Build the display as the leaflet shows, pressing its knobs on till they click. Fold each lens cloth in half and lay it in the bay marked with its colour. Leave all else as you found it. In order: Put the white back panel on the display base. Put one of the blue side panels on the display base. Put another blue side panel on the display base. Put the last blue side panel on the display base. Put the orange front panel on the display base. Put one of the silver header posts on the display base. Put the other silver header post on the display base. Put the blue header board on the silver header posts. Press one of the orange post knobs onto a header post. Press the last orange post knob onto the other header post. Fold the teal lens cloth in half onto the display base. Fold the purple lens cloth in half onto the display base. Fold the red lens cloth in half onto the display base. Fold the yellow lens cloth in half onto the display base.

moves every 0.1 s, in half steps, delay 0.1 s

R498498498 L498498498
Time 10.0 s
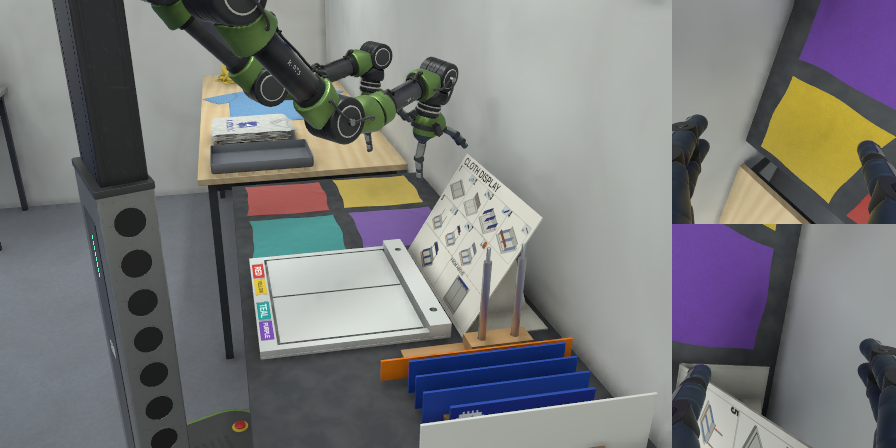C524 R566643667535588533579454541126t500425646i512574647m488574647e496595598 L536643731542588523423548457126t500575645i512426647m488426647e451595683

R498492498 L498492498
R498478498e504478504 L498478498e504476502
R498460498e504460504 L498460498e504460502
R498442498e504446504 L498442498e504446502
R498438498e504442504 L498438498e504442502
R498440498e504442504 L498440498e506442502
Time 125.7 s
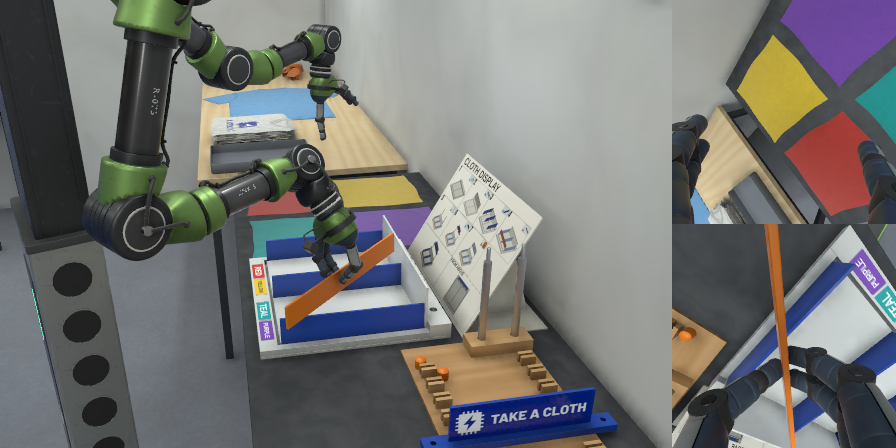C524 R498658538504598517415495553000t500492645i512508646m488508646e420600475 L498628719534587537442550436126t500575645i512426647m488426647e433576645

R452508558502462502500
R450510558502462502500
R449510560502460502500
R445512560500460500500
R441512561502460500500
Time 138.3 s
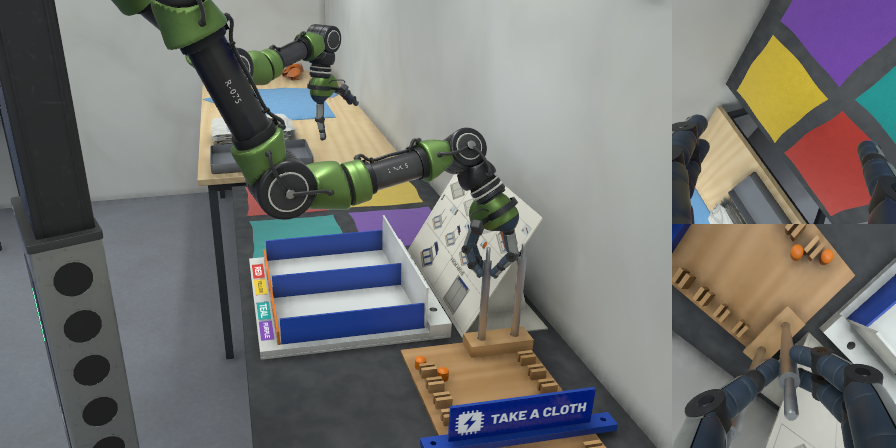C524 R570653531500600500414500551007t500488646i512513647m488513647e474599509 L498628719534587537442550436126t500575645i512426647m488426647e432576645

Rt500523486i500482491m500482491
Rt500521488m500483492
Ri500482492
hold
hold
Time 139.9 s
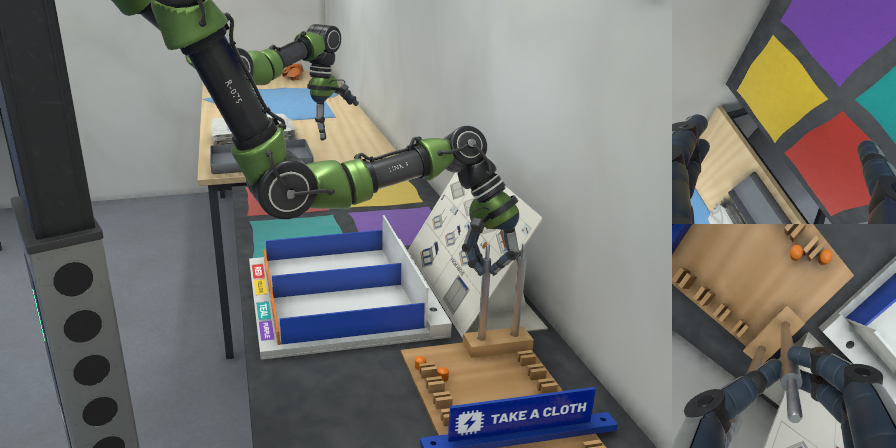C524 R570652531499600500414500551003t500491644i512512646m488511645e474599510 L499628719534587537442550436126t500575645i512426647m488426647e432576644

R498472498
R498470498
R498468498t500519490i500482492m500483493
R498470498
R498472498
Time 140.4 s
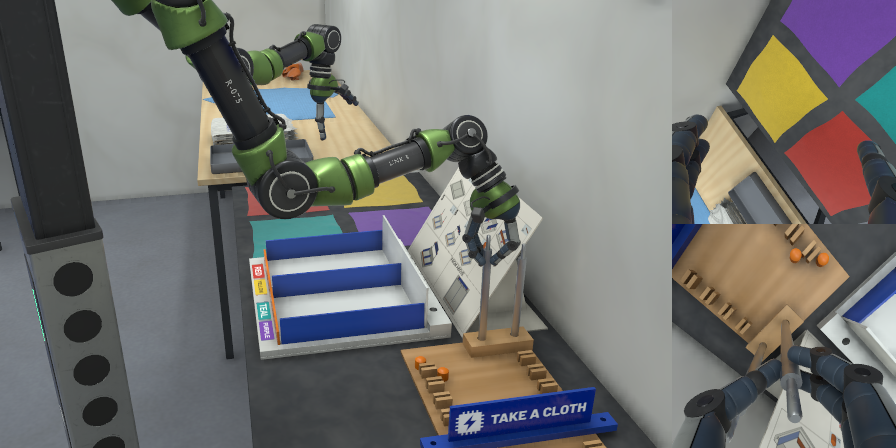C524 R570646531500600500414500551003t500491644i512512646m488511645e474599510 L498628719534587537442550436126t500575645i512426647m488426647e432576644

R498472498
R498474498
R498478498
R498484500
hold
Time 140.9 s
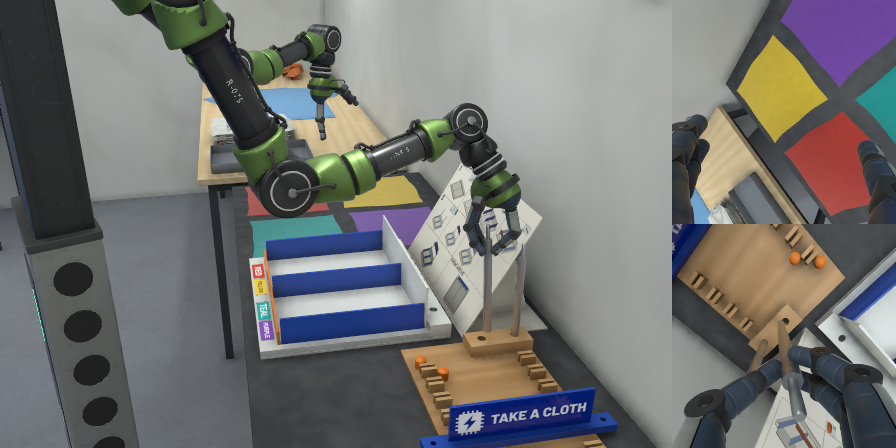C524 R570641531500600500414500551002t500491644i512512646m488510646e475599510 L499628719534587537442550436126t500575645i512426647m488426647e432576644

hold
R498496498
hold
Ri500481491
hold
R494498500500496500500
R488498505500492502500
R480498509500486502500
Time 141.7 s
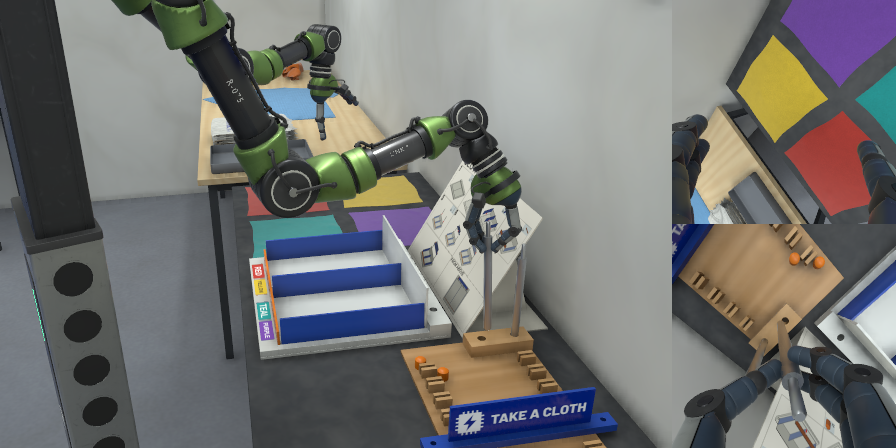C524 R570640531500600500414500550002t500491644i512512646m488510646e475599510 L499628719534587537442550436126t500575645i512426647m488426647e432576644

R471498515502480504500
R461498520502476504500
R455496524502470506500
R451496530502468506500
R452496538502466506500
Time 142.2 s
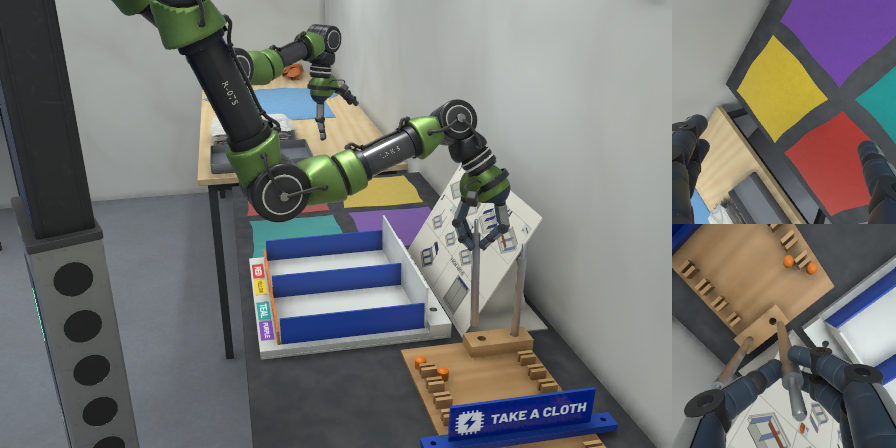C524 R564640535497600500407497538002t500491644i512512646m488510646e470600509 L499628719534587537442550436126t500575645i512426647m488426647e432576644

R452498550502466506500
R457498564502468506500
R463496578500470504500
R472498585500474502500
R478498589500478500500
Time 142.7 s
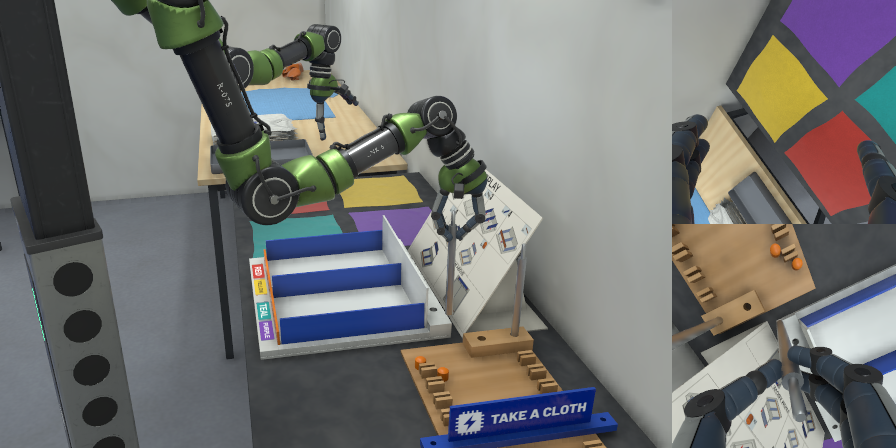C524 R555640546493600500401493515002t500491644i512512646m488510646e466602510 L498628719534587537442550436126t500575645i512426647m488426647e432576645

R482498591502480500500
R482496591502480500500t500518491m500484492
R482498591502480500500
R482496589502480500500
R482496589500480500500
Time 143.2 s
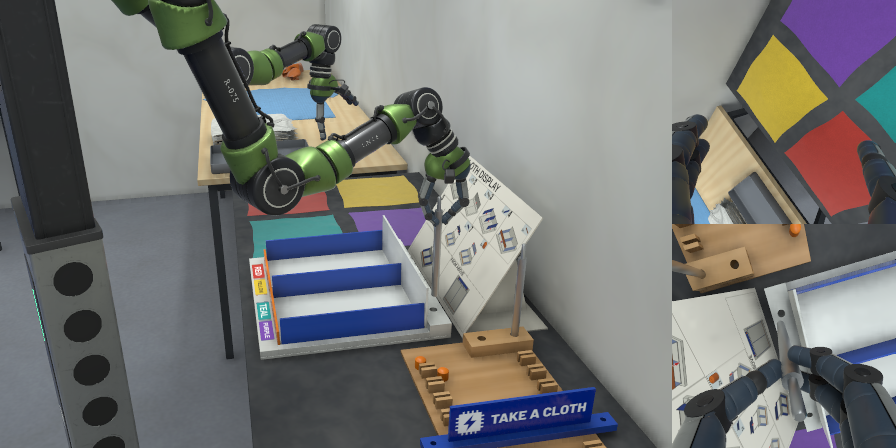C524 R551640565493600498400493499002t500491644i512512646m488510645e468600516 L499628719534587537442550436126t500575645i512426647m488426647e432576645

R482496591500480500500
R482496591500480500500
R482498591502480500500
R480498589502480500500
R482496589502480500500
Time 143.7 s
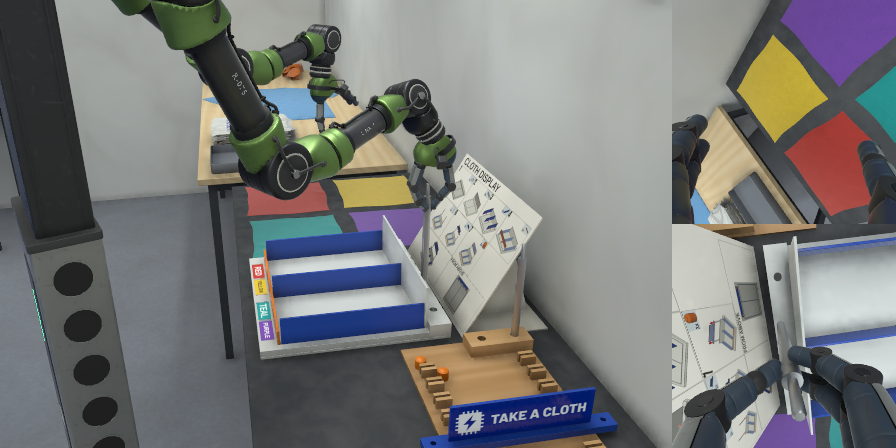C524 R547640585493600497401493485002t500491644i512512646m488510645e471597525 L498628719534587537442550436126t500575645i512426647m488426647e432576644

R482496589502480500500
R482496591502480500500
R482498591502480500500
R482498591500480500500
R482496589500480500500i500480490
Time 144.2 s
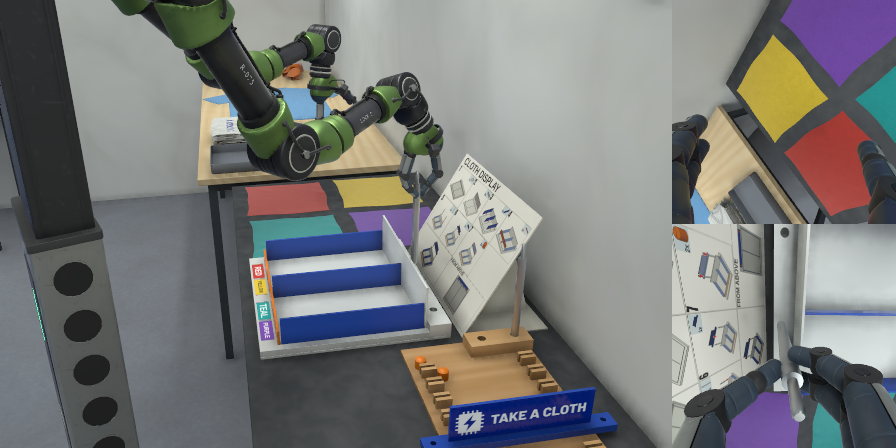C524 R544640604494600497405493471002t500491644i512512646m488510645e474591535 L498628719534587537442550436126t500575645i512426647m488426647e432577644

R482496589500480500500
R482496589502480500500
R480500583502482500500
R479508575502486500500
R479516559502490500500
